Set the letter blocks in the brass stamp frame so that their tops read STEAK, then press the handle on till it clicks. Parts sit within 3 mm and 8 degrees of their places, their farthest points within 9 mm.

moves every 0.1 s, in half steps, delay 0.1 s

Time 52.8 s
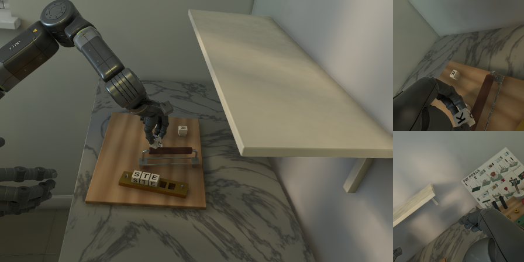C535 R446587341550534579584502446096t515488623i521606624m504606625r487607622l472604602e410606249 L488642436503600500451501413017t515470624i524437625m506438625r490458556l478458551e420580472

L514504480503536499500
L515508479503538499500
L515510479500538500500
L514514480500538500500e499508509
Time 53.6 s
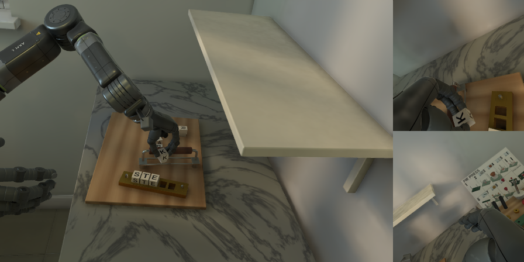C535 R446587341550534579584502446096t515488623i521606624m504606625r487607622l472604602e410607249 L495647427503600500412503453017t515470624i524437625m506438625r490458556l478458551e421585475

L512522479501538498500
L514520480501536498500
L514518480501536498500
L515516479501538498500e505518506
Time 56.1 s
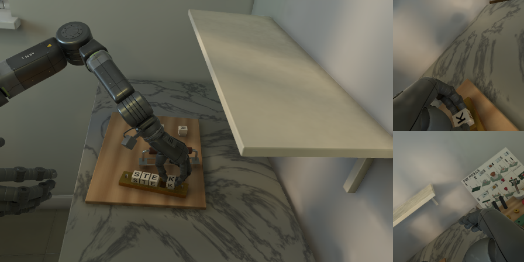C535 R446587341550535579584502446096t515488623i521606624m504606625r487607622l472604602e410607249 L503660416504600498402504517017t515470624i524437625m506438625r490458556l478458551e425597479

L502508504492500509500
L501506503
L499504502499500502500
hold
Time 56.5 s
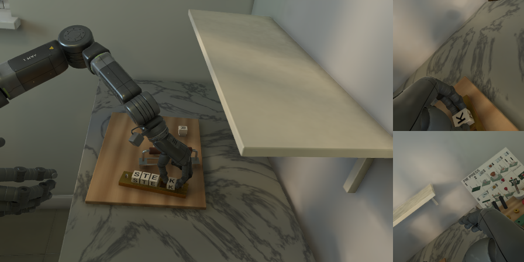C535 R446587342550535579584502446096t515488623i521606624m504606625r487607622l472604602e410607249 L503662416498600493401499517017t515470624i524437625m506438625r490458556l478458551e425599480

hold
Lt502489497i499505499m500507498
Lt500498500i500501500m500501500
L497500501t500501500i500499500m500499500
Lt500501500i500499500m500499500
Lt500502500i500498500m500498500
Lt500502500i500497500m500498500
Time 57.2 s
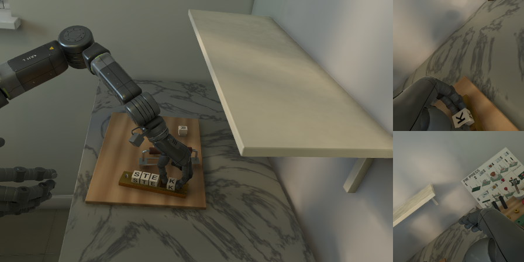C535 R446587341550535579584502446096t515488623i521606624m504606625r487607622l472604602e410607249 L503663416497600493401499517021t515472624i524435625m506436626r490458556l478458551e425600480

Lt500505500i500495500m500494500r500501502l500501502
Lt500504500r500501504l501503503
Ll501502505
Lm500497500r500501506l500501503
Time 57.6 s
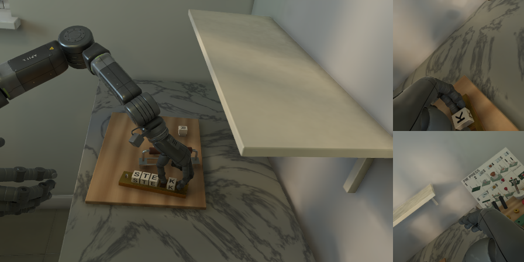C535 R446587341550535579584502446096t515488623i521606624m504606625r487607622l472604602e410607249 L503663417497600493401499517030t515476624i524430625m506431625r490459559l479460554e425600480

Ll500500502
L496496499r500500504l500500502
L494496501m500497500r500500502
Lr500500502l500500502
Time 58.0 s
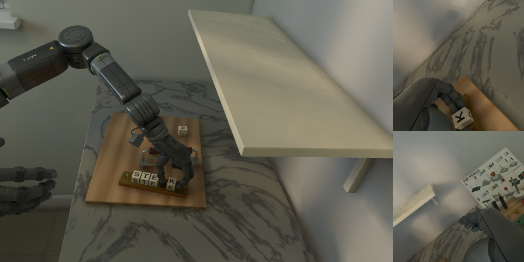C535 R446587341550535579584502446096t515488623i521606624m504606625r487607622l472604602e410607249 L503663417497600493401499517032t515477624i524430625m506430625r490460565l478461557e425600480

L497492501
L497480501l501500502e497488498
L495462507500498500500e489480502
L491444520499492497500m500501500e479480512
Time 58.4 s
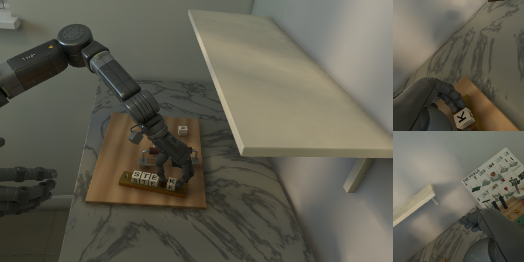C535 R446587342550535579584502446096t515488623i521606624m504606625r487607622l472604602e410607249 L502660417497600493401499517033t515477624i524430625m506428625r490460566l479461559e425599480

L485438539498484496500e465480527
L479434561496476492500e451482539
L474450577494470491500e443492548
L471470587492466490500e439506553
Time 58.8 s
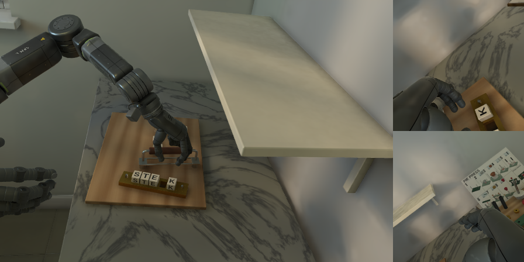C535 R446587341550534579584502446096t515488623i521606624m504606625r487607622l472604602e410607249 L499647426503600491400503503032t515477624i524430625m506429625r490460566l479461560e418594485

L470490589492464490500e440516551
L472502590492464490500e441526549
L471510587490466490500e443530543
L471524587488466492500
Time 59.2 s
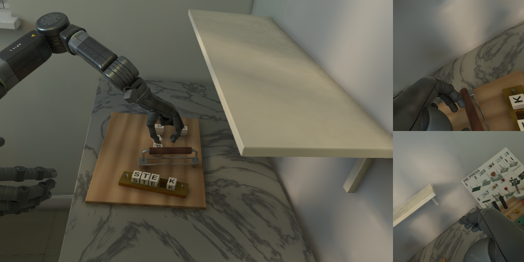C535 R446587342550535579584502446096t515488623i521606624m504606625r487607622l472604602e410607249 L494646445513598487403510477032t515477624i524430625m506429625r490460566l479461560e404597496

L471532584488466492500
L475538575490470493500
L480536557492478494500
L488528535495486497500
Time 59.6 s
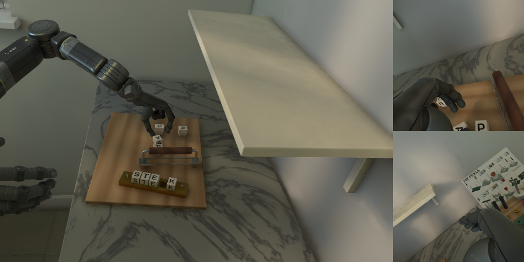C535 R446587342550535579584501446096t515488623i521606624m504606625r487607622l472604602e410607249 L489653462523596482412512454032t515477624i524430625m506429625r490460566l479461560e392607505

L493516514498494499500
Le499508502
L498500499
hold
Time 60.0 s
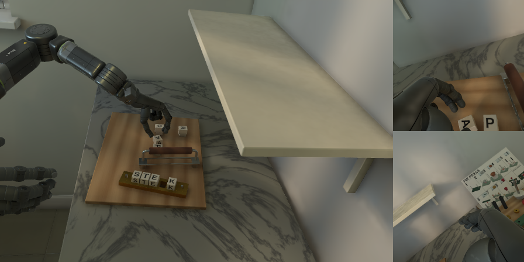C535 R446587342550535579584501446096t515488623i521606624m504606625r487607622l472604602e410607249 L488656465525595482414513450032t515477624i524430625m506429625r490460566l479461560e389611507

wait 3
L499496497
L501496496
hold
L498498499
